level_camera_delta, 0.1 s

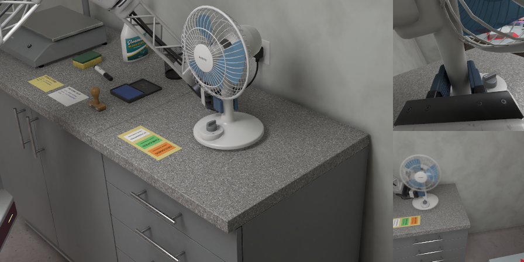R 42 886 1695, 32 -7 -95, -95 0 -32, 34. Camera 987, -3 50 87, 100 5 0

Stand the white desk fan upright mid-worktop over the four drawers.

R500506500500500500526
